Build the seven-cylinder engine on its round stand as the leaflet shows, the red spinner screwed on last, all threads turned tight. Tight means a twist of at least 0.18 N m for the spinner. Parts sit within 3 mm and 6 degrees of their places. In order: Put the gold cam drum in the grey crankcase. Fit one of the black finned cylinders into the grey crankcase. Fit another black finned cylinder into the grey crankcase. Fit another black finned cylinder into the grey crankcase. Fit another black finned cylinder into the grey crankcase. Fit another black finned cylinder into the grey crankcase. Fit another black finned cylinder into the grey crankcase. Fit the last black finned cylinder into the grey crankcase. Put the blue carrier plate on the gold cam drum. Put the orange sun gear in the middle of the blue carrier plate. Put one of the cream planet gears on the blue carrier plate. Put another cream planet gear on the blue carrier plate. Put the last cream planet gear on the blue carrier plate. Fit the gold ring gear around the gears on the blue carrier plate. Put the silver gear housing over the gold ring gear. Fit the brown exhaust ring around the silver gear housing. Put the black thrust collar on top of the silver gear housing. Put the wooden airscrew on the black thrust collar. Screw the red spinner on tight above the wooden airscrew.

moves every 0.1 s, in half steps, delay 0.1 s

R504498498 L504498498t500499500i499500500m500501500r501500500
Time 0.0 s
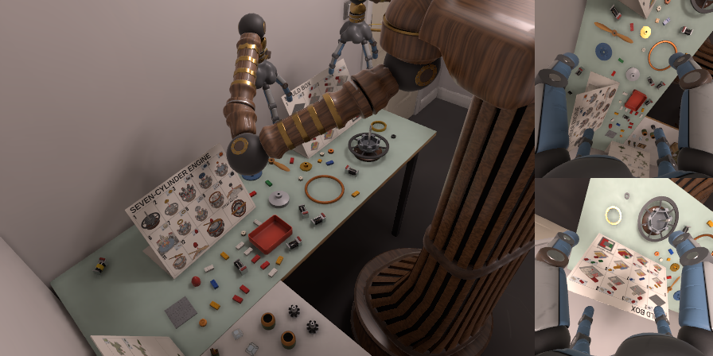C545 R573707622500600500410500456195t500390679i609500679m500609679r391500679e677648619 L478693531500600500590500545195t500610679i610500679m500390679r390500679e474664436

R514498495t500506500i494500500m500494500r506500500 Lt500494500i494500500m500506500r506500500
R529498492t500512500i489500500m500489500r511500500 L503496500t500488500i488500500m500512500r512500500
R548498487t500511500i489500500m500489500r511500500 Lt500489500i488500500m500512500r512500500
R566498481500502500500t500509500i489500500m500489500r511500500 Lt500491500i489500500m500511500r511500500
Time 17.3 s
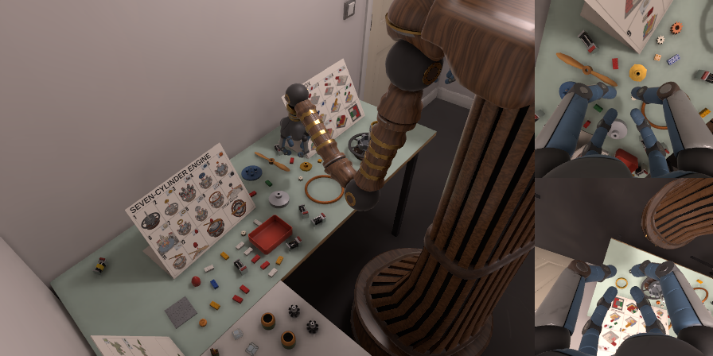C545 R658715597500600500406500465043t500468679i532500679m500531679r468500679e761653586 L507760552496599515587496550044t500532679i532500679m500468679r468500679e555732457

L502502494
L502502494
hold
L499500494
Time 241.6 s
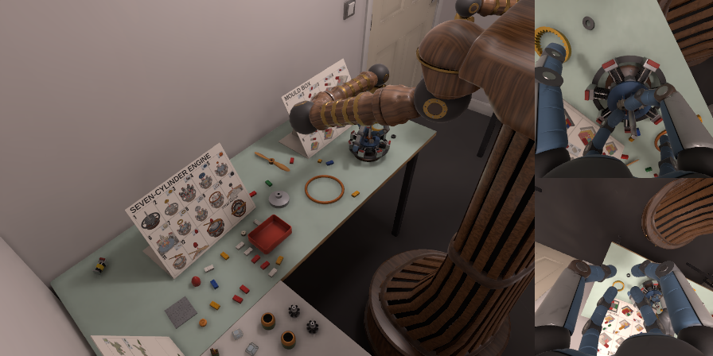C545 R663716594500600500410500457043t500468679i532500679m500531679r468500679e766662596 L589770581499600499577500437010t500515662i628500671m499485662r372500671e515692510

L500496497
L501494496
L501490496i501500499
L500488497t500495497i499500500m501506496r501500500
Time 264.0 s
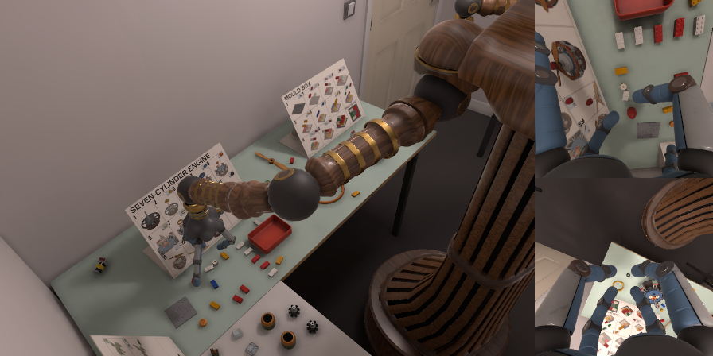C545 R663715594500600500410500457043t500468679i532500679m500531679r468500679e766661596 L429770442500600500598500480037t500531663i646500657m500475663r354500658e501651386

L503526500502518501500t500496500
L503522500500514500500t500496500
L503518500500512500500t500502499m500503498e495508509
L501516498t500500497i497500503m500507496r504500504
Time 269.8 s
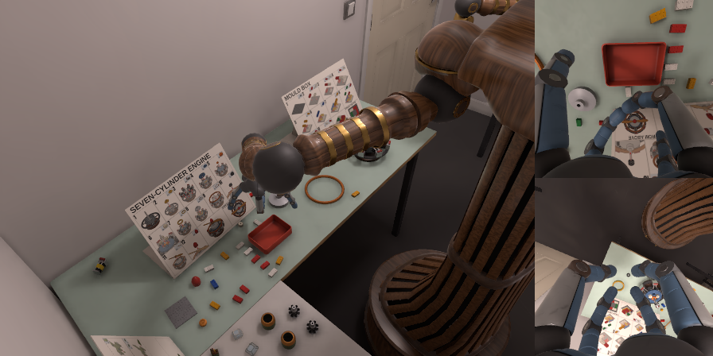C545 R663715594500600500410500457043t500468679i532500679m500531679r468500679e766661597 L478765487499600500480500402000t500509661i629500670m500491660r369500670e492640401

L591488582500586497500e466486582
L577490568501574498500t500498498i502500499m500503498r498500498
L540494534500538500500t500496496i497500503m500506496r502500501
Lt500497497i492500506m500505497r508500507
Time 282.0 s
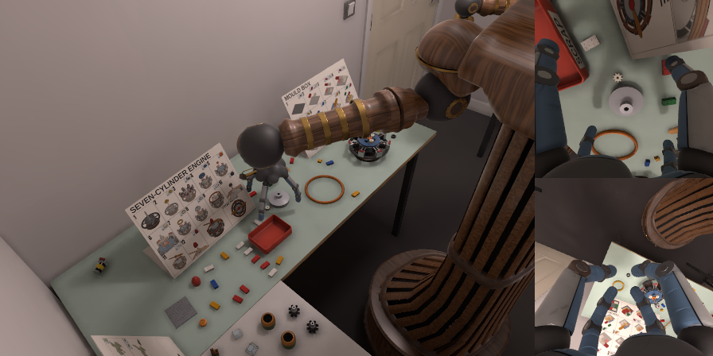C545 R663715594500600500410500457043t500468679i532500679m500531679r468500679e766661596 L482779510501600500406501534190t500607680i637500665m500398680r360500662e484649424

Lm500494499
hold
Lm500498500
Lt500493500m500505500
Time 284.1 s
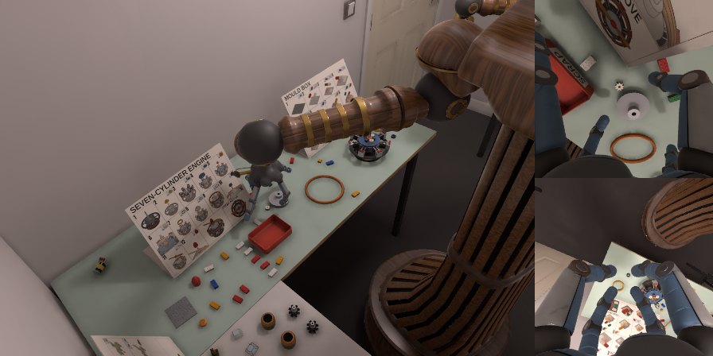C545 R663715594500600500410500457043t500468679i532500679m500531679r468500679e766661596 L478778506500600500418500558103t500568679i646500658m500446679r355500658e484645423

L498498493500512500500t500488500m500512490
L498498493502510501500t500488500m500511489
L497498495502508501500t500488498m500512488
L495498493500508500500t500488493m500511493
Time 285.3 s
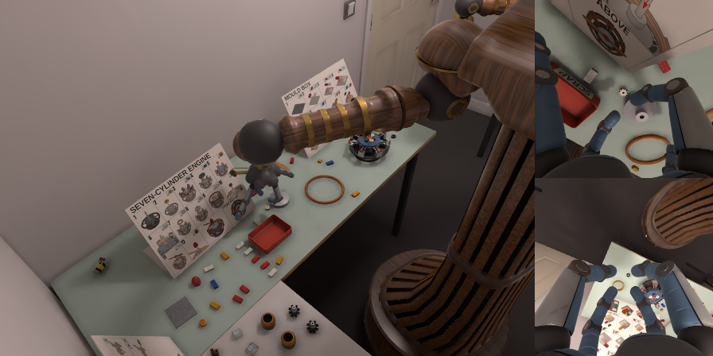C545 R663715594500600500410500457043t500468679i532500679m500531679r468500679e766661596 L475779504500600500429500571030t500527663i646500658m500477663r355500658e485644422

L503506500t500502499i499500501m500503498r501500501
L503504500t500498500i500500499m500500499r499500500
L503504500m500499500
hold
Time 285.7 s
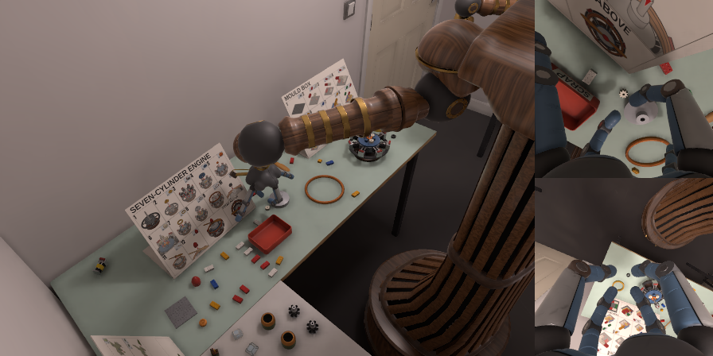C545 R663715594500600500410500457043t500468679i532500679m500531679r468500679e766661596 L475780503500600500429500571027t500526662i645500658m500479662r354500658e485645422

L501500498i505500496m500499501
L501500498i505500496
Lr498500498
hold
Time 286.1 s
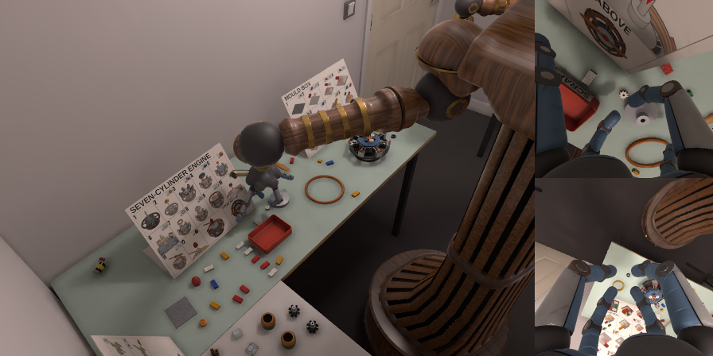C545 R663715594500600500410500457043t500468679i532500679m500531679r468500679e766661596 L475781503500600500429500571026t500523663i644500660m500477663r356500659e485646422

hold
L503508500e498504509
L504520498e499516507
L504530498501498498500e500526510
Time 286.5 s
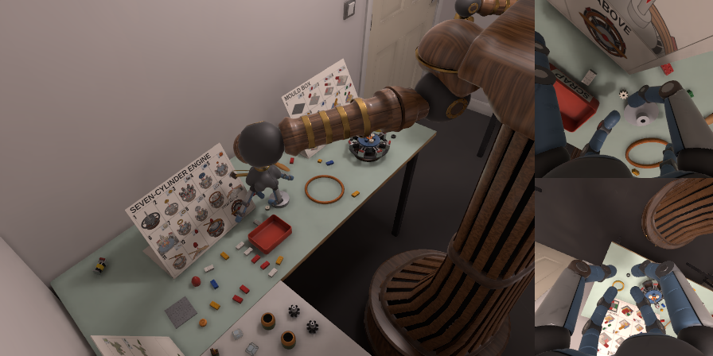C545 R663715594500600500410500457043t500468679i532500679m500531679r468500679e766661596 L475782503500600500429500571026t500523663i646500657m500477663r356500659e484646423

L501532498
L501530498e503534502
L501524498e505536497
L501516498e507536491
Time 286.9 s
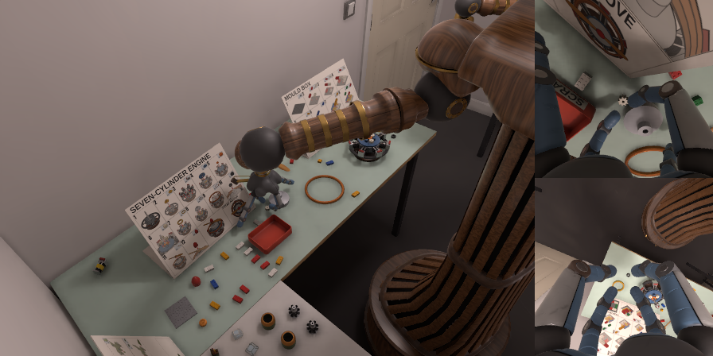C545 R663715594500600500410500457043t500468679i532500679m500531679r468500679e766661596 L475789503501600500428501570026t500523663i646500657m500477663r356500659e485652423

L503510500e506528492
L501506498e504516495
L501502498
hold
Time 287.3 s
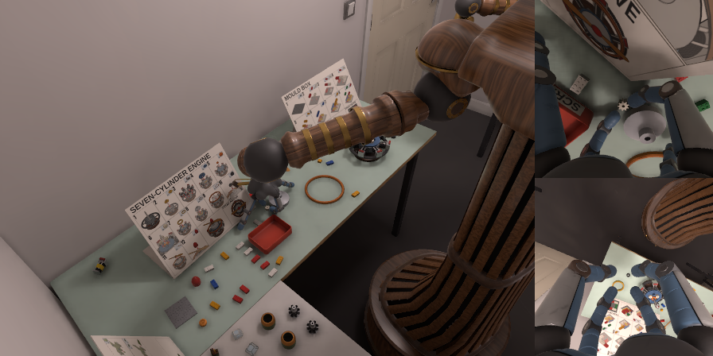C545 R663715594500600500410500457043t500468679i532500679m500531679r468500679e766661596 L475792503501600500429500570026t500523663i646500657m500477663r356500659e486658421

hold
hold
Lt500495500m500505500r498500498
hold
Lt500495500m500505500
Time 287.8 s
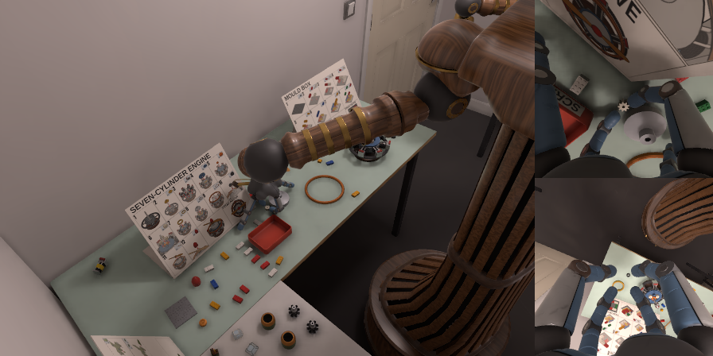C545 R663715594500600500410500457043t500468679i532500679m500531679r468500679e766661596 L475792503500600500428500570025t500522663i646500657m500478663r356500660e486658421

Lt500495500m500506500
Lt500495500m500505500
Lt500495500m500506500
Lt500499499m500502498
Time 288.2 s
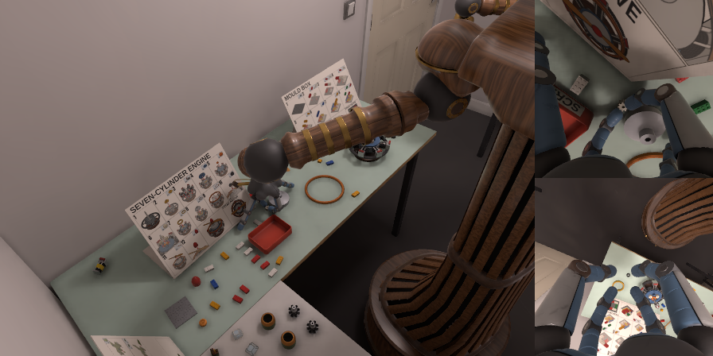C545 R663715594500600500410500457043t500468679i532500679m500531679r468500679e766661596 L475792503500600500428500570012t500515663i646500657m500484664r357500660e486658421

Lt500498497i498500502m500505495r499500499
L501500498t500497496i495500504m500506494r502500501
Li493500506m500506496r504500503
Lt500496498i493500506r504500503
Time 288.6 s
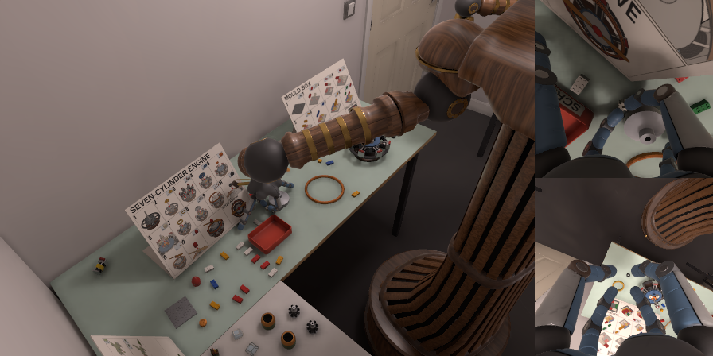C545 R663715594500600500410500457043t500468679i532500679m500531679r468500679e766661596 L475792503500600500428500570010t500515662i645500659m500485662r359500662e486658421

Lt500495497i492500506m500507496r503500502
Li492500506r502500502
Li492500506m500508495r502500501
Lt500495496i492500505r501500501
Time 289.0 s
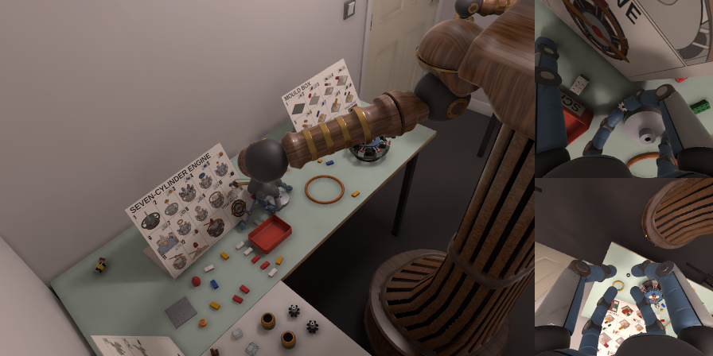C545 R663715594500600500410500457043t500468679i532500679m500531679r468500679e766661596 L475792503500600500428500570010t500514663i635500667m500485663r368500669e486658421

L501496498
L501488498i496500502r505500503
L501480498i495500503r503500502
L503476500i494500503m501508495
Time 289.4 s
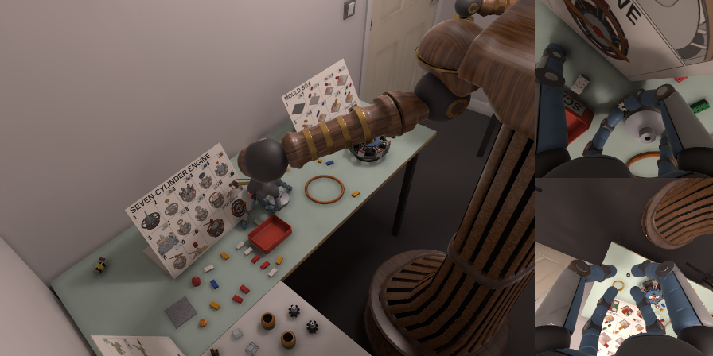C545 R663715594500600500410500457043t500468679i532500679m500531679r468500679e766661596 L475791503500600500428500570010t500514663i627500672m500485663r370500670e486657421

L506468502i494500503r503500501
L511454506500504500500i496500502r502500501
L528446517500508500500i496500502r502500501
L551444535500512500500i496500502r505500502
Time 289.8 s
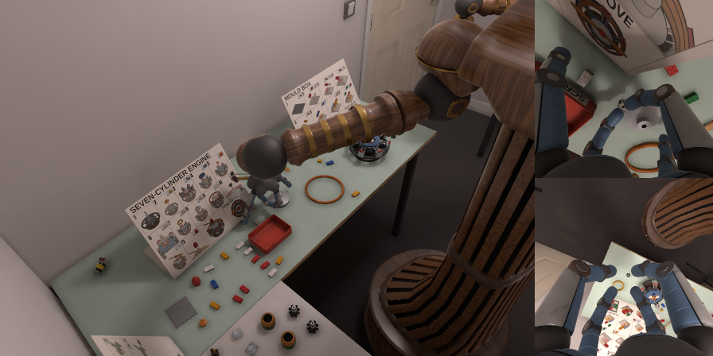C545 R663715594500600500410500457043t500468679i532500679m500531679r468500679e766661596 L476784504500600500429500571010t500514663i621500675m500485663r375500673e486652420

L575450551500516500500e488474541
L590460563500520500500e486484560
L601470572500522500500i498500500r505500502e486496573
L604476571498524499500e487500584
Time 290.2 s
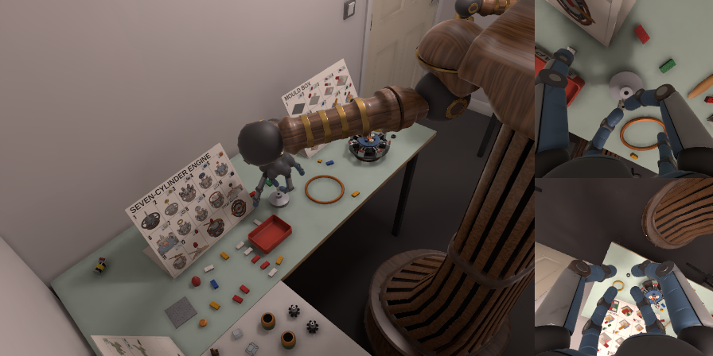C545 R663715594500600500410500457043t500468679i532500679m500531679r468500679e766661596 L491774514500600501438499579010t500514663i617500677m500485663r380500675e484646427

L604478571498528499500e490502594
L604478571500530500500e494508595
L604478571500530500500e499510598
L602478570501530498500e504506602
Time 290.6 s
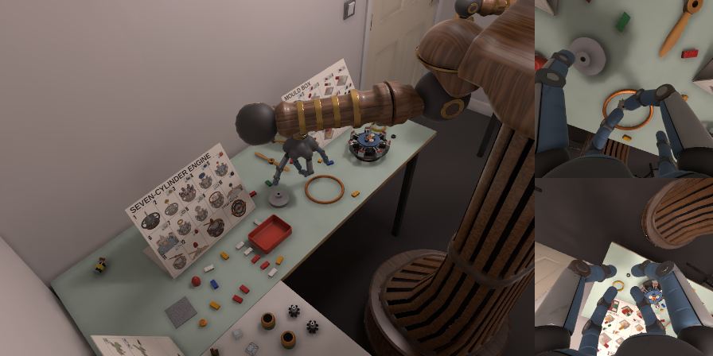C545 R663716594500600500410500457043t500468679i532500679m500531679r468500679e766661596 L514769531499600500456500590010t500514663i616500677m500485663r383500676e482647446

L604480571501532498500e511504613
L604480571500532500500
L602478570501530498500
L602478570501530498500
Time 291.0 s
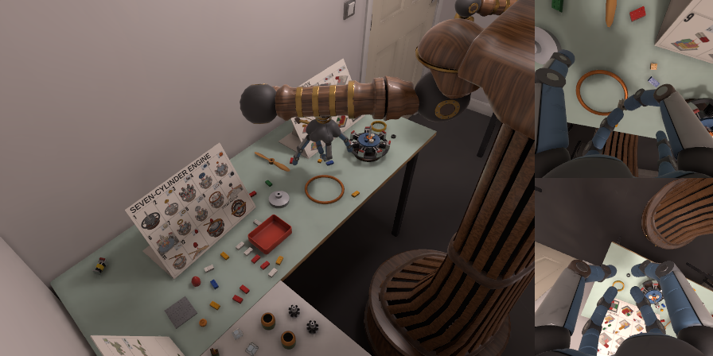C545 R663715594500600500410500457043t500468679i532500679m500531679r468500679e766661596 L536764547499600500478500598010t500514663i616500677m500485663r383500676e484647470

L602478570500528500500
L602480570500526500500e547504618
L599484568501524498500e552506609
L593486566501522498500e553508598
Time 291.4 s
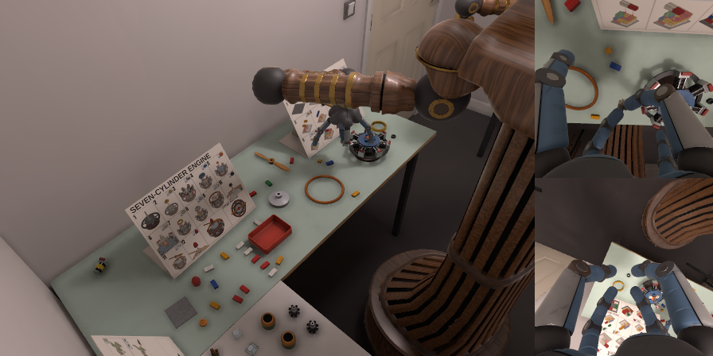C545 R663715594500600500410500457043t500468679i532500679m500531679r468500679e766661596 L559760563499600500500500600010t500514663i616500677m500485663r383500676e492649495

L585496557501518498500e555516586
L574510548501514498500e552520574
L554524535501510498500
L530534521503508500500
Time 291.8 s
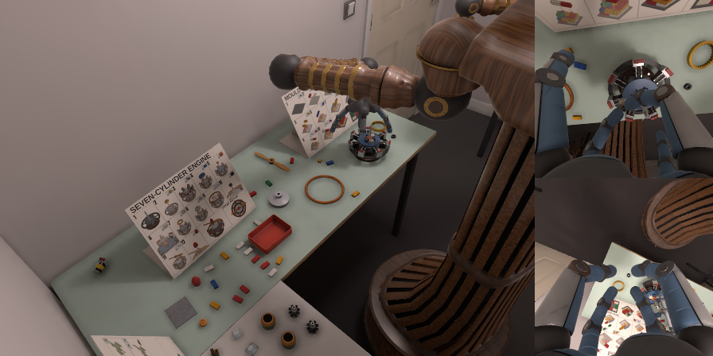C545 R663716595500600500410500457043t500468679i532500679m500531679r468500679e766661596 L578760576500600499514501599010t500514663i616500677m500485663r383500676e504651514

L513536510
L504528501
L500514497
L498508496
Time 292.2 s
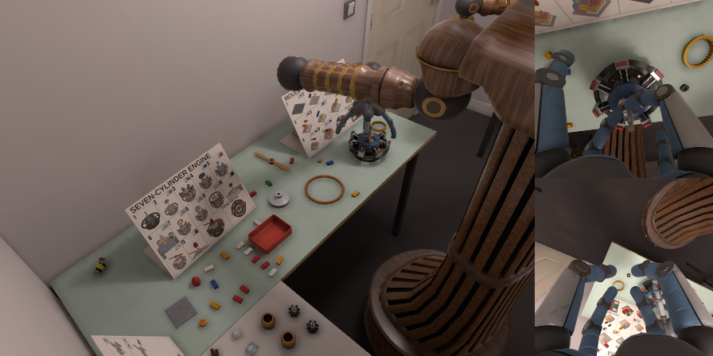C545 R663715594500600500410500457043t500468679i532500679m500531679r468500679e766661596 L583767580500600500518500598010t500514663i616500677m500485663r383500676e508657519

hold
L500500497
hold
hold
hold
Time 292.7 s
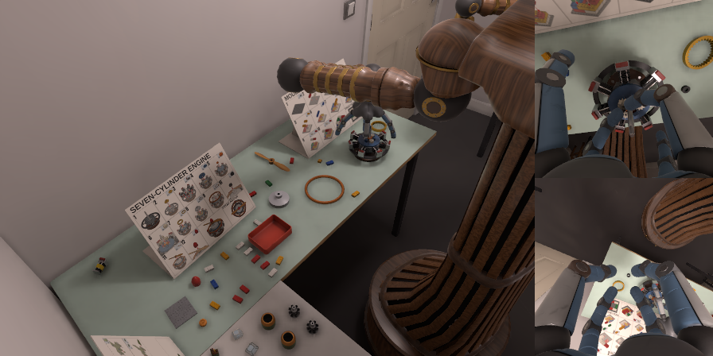C545 R663716594500600500410500457043t500468679i532500679m500531679r468500679e766661596 L583768580500600500518500598010t500514663i616500677m500485663r383500676e508657519

hold
L498500496
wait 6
L500498497496502499500
L501498498493502499500
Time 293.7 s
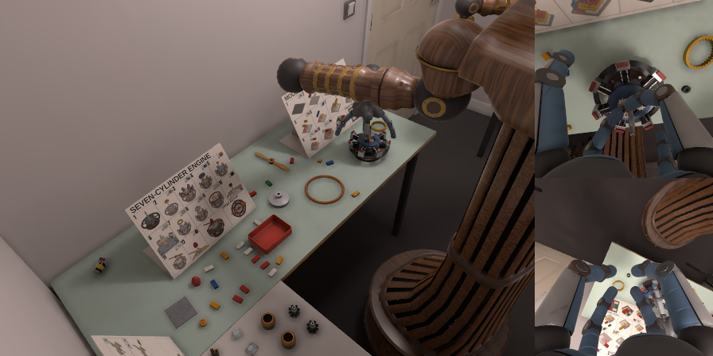C545 R663716594500600500410500457043t500468679i532500679m500531679r468500679e766661596 L583768579500600500518500598010t500514663i616500677m500485663r383500676e508658518

L502500501492502501500
L500500500492502501500
L501502498
L500506497498500499500
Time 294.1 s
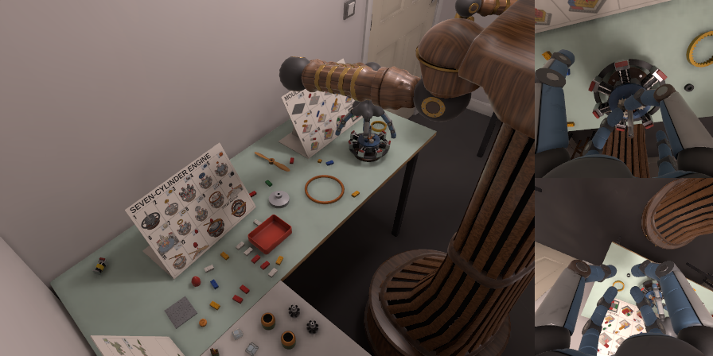C545 R663716595500600500410500457043t500468679i532500679m500531679r468500679e766661596 L583768580500600494519506598010t500514663i616500677m500485663r383500676e510658521

L498508496
L497508498
L498510499
L501510498
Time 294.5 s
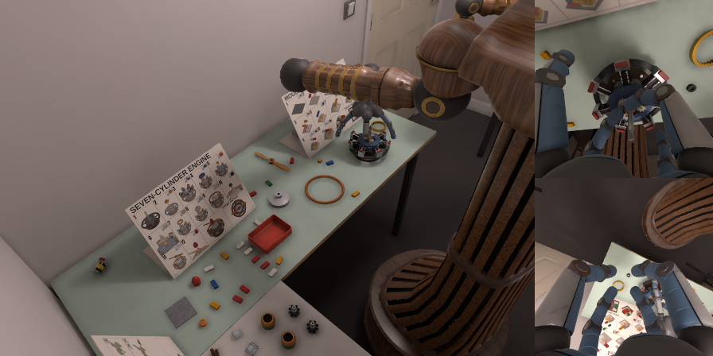C545 R663715594500600500410500457043t500468679i532500679m500531679r468500679e766661596 L583770580500600493519507598010t500514663i616500677m500485663r383500676e510659521

L500506497
L500502497
hold
hold
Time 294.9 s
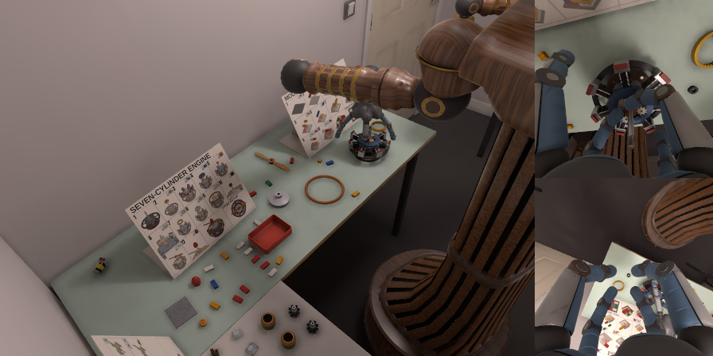C545 R663716594500600500410500457043t500468679i532500679m500531679r468500679e766661596 L583772580500600493519507598010t500514663i616500677m500485663r383500676e511660521

Lt500496498m501506496r501500501
Lt500499499m500502498r501500500
Lt500501500m500499500r500500499
Lt500502500m500498500r499500500
Lt500503500m500497500r499500500
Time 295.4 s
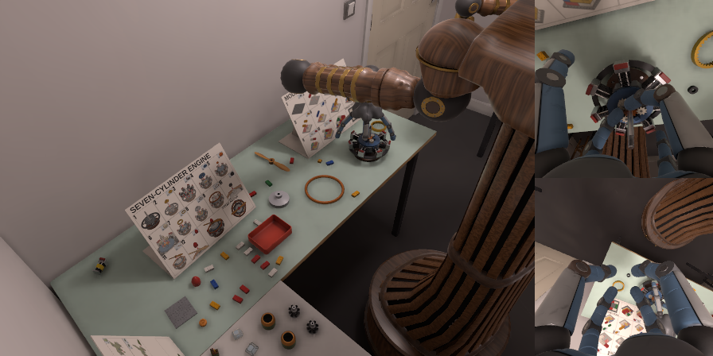C545 R663716594500600500410500457043t500468679i532500679m500531679r468500679e766661596 L583772580500600493519507598010t500515663i616500677m500485663r384500677e511660521

Lt500506500i511500495m500494500r489500495
Lt500506500i517500491m500493500r483500490
Lt500505500i521500488m500495500r483500490
Li518500488r484500489
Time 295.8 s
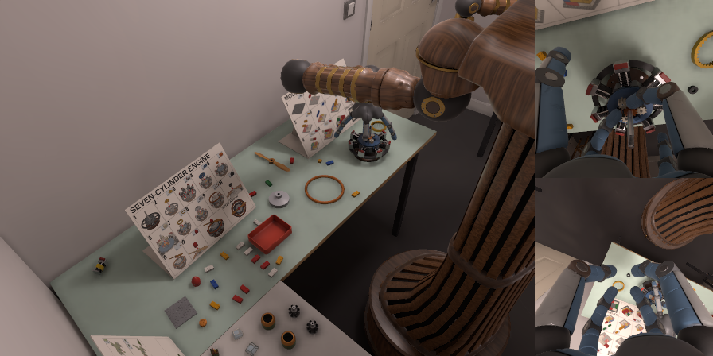C545 R663716594500600500410500457043t500468679i532500679m500531679r468500679e766661596 L583772580500600493519507598021t500520663i624500673m500480663r375500673e511660521

Li513500490r487500490
Li509500493r490500492
hold
Li503500497r497500497
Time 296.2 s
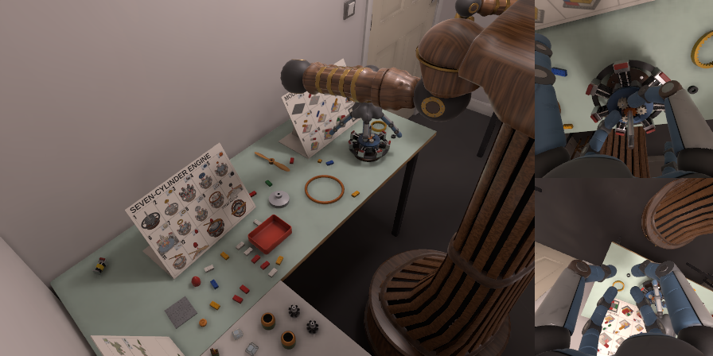C545 R663716594500600500410500457043t500468679i532500679m500531679r468500679e766661596 L583772580500600493519507598025t500522663i643500660m500478663r358500660e511660521

hold
Lr499500499
R497500498t500497500i503500500m500504500r497500500 L500496497i505500496
R489508501t500491500i509500500m500509500r491500500e490478513 L500480497i505500496
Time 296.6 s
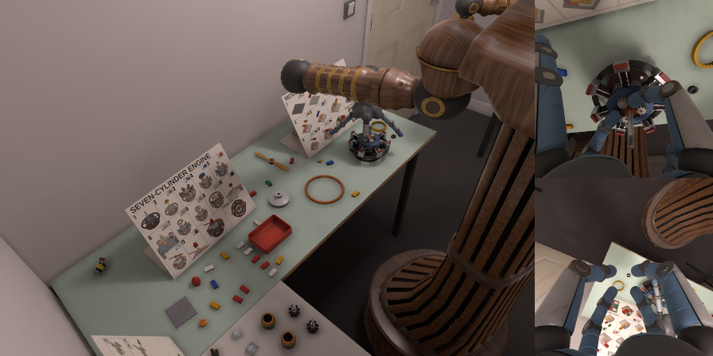C545 R663716594500600500410500457043t500468679i532500679m500531679r468500679e766661596 L583772580500600493519507598025t500522663i641500662m500477663r355500658e511660521

R478520508500502500500t500486500i514500500m500514500r486500500e484466520 L500462497
R464532517500504500500t500483500i517500500m500517500r483500500e466488527 L498440499e493460502
R450544522500504500500t500486500i515500500m500515500r485500500e453516531 L497424498
R438556527502506501500 L487432490499496502500
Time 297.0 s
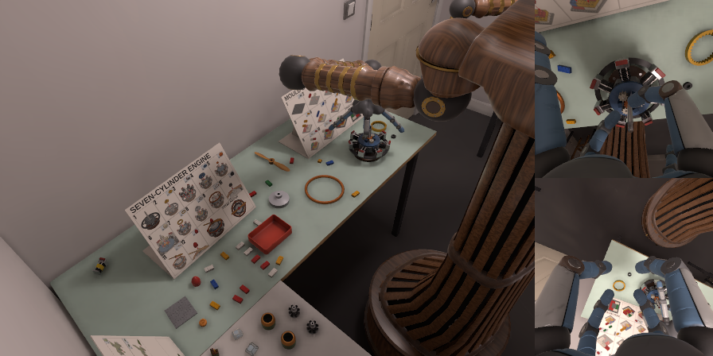C545 R659720597500600500409500458069t500455679i544500679m500544679r456500679e762657600 L583764580500600494519506598026t500523663i646500658m500477663r354500657e509655521

R430564534502508501500 L475450483500490500500
R423570536502510501500m500502500 L453472473500480500500
R418574537502512501500 L433490463500470500500
R416576539502512501500 L419498454501456498500e451496426
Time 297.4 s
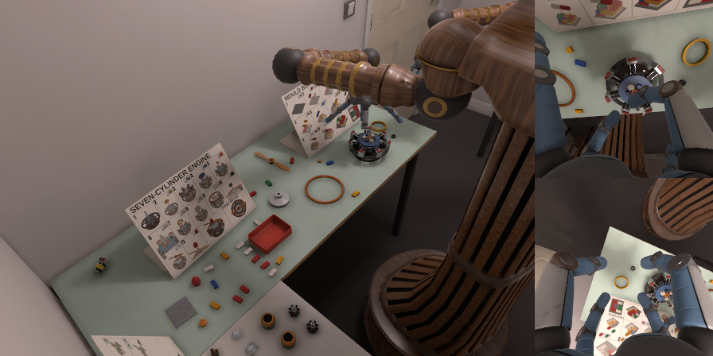C545 R644734605500600499407500463087t500446679i553500679m500553679r447500679e747665607 L577753577500600494511506599026t500523663i646500658m500477663r354500657e504648515

R418574540502514501500 L411498451503446500500e448494414
R419574538503514502500 L402498446502434501500e448498401
R423576536503512502500 L396500441502424501500e453500395
R430574534503510502500e427556499 L393500439502418504500
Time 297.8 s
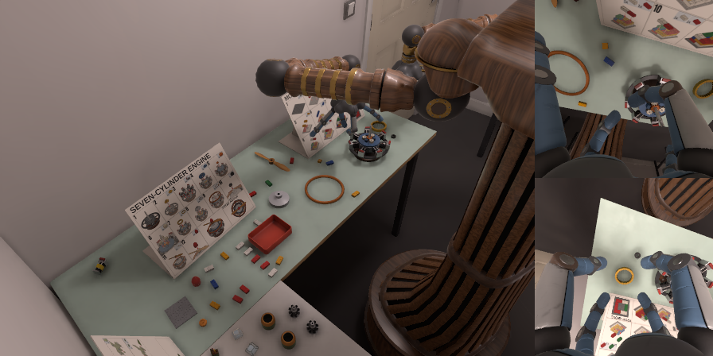C545 R626752614501600499404500473087t500446679i554500679m500553679r446500679e729675612 L558753567502600496470504595026t500523663i646500658m500477663r354500657e492647495

R438570530503508502500 L391500438502418504500
R451564523503506502500 L396500441502424504500
R466558517503506502500 L404506447500432503500
R479552511 L418514456500444503500e490508429
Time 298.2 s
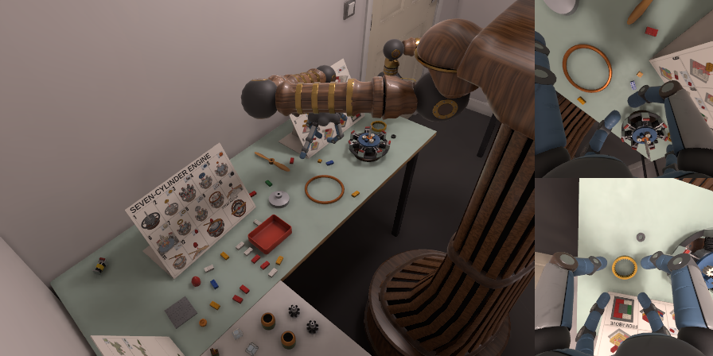C545 R612768621501600499402500479087t500446679i554500679m500553679r446500679e715685612 L534753554502600500420501560026t500523663i646500658m500477663r354500657e484647469

R489544507502502501500 L431520461500456503500e495506448
R498530503 L449526470500468503500
R501518498 L466530481499478502500
R503510500 L483526489499488502500
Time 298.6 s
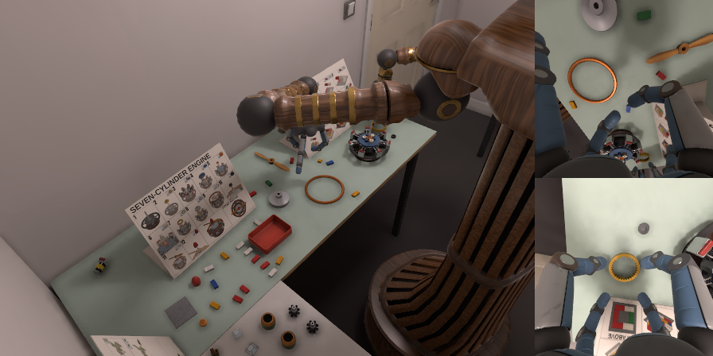C545 R608777623500600500402500481087t500446679i554500679m500553679r446500679e711690610 L518758546501600501404501528026t500523663i646500658m500477663r354500657e482649454

R503504500 L494518495499494502500
L500510497500496503500
L501504498
hold
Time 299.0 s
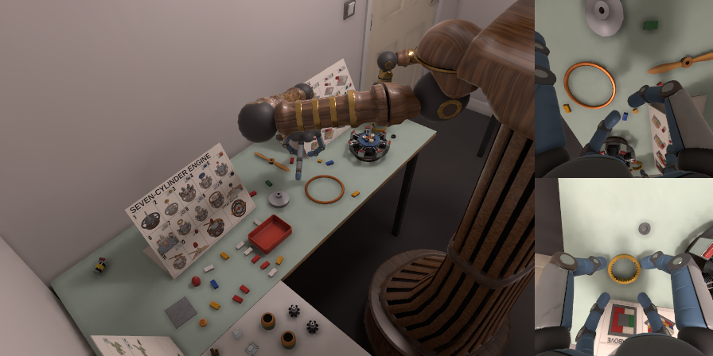C545 R608779623500600500402500481087t500446679i554500679m500553679r446500679e711691610 L515762544500600500402500521026t500523663i646500658m500477663r354500657e482652453

hold
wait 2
L504498501
hold
hold
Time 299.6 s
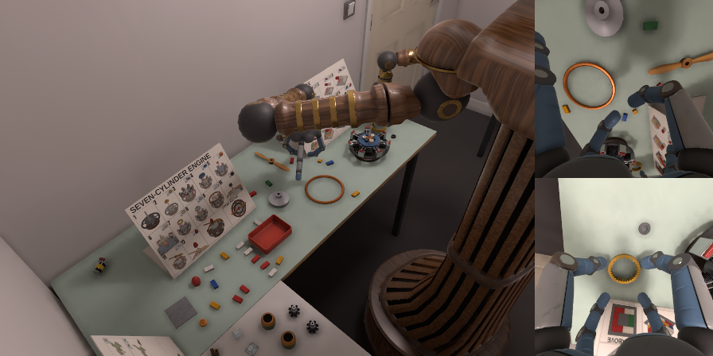C545 R608779623500600500402500481087t500446679i554500679m500553679r446500679e711691610 L515763544500600500402500521026t500523663i646500658m500477663r354500657e482652453

hold
R501510498500502500500
R502522497
R502532497500502500500
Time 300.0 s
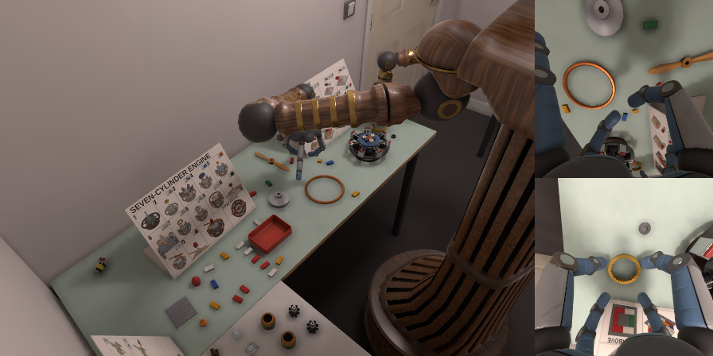C545 R608780623500600500402500481087t500446679i554500679m500553679r446500679e711691609 L515763544500600500402500521026t500523663i646500658m500477663r354500657e482652454

R502534497
R504532498502502501500e492510494
R503526500
R503518500
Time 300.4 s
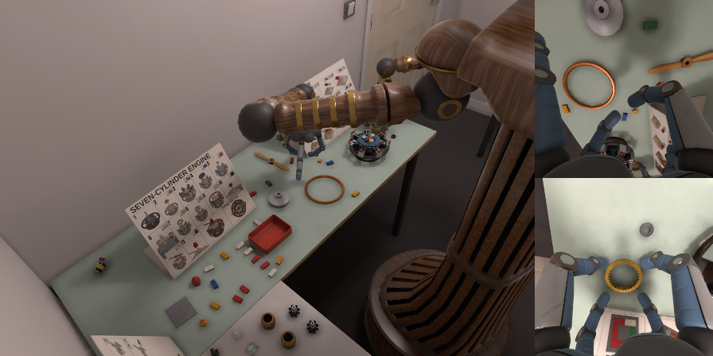C545 R608787623500600500402500483087t500446679i554500679m500553679r446500679e710694608 L515763544500600500402500521026t500523663i646500658m500477663r354500657e482652454

R501510498
R501504498 L503498500
R501504498
R501504498500500500500
hold
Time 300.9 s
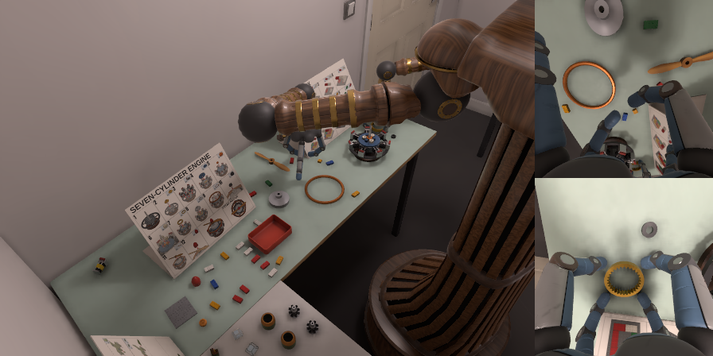C545 R609790623500600500402500483087t500446679i554500678m500553679r446500679e709695607 L515763544500600500402500521026t500523663i646500658m500477663r354500657e482652454

hold
Rt500504500i496501500m500496500r504500500
hold
Rt500504500
Rt500504500i496500500m500496500r504500500
Rt500504500m500496500r504500500
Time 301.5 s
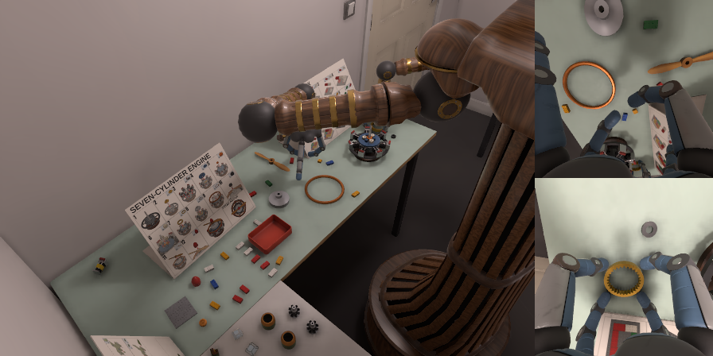C545 R608790623500600500402500483080t500450679i552500678m500550678r449500678e709695607 L515763544500600500402500521026t500523663i646500658m500477663r354500657e482652454

Rt500504500i496500500
Rt500504500m500496500r504500500
Rt500504500i496500500m500496500r504500500
Rt500504500
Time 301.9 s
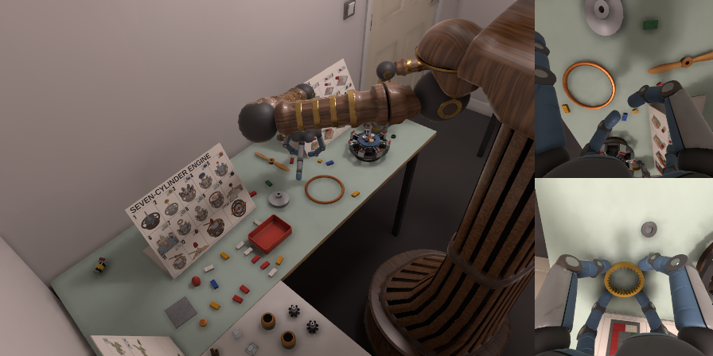C545 R608790623500600500402500483073t500455679i549500678m500547678r452500678e709695607 L515763544500600500402500521026t500523663i646500658m500477663r354500657e482652454

Rt500499500i496500500m500501500r504500500
Rt500499500i496500500r504500500
Ri501500500r500500501
Rt500504499i497500499m500496499r503500499
Rt500507498i492500498m500491498r508500497
Rt500509497i488500496m500487496r511500496
Ri488500497m500488497
Ri489500497m500489497
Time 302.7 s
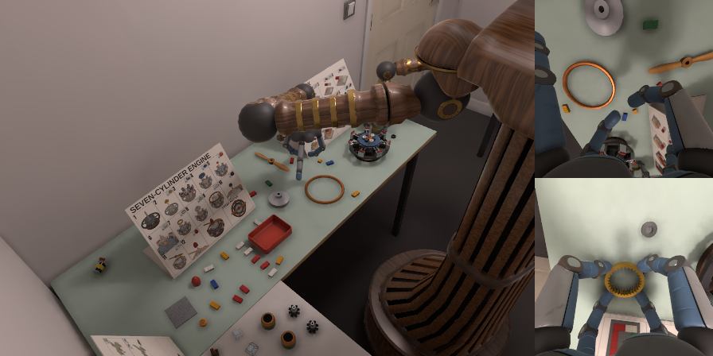C545 R608790623500600500402500483068t500457678i545500678m500545678r457500678e709695607 L515763544500600500402500521026t500523663i646500658m500477663r354500657e482652454

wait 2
R504490498
R504478498
R501464498
R499452494500496500500
R492440478500490500500
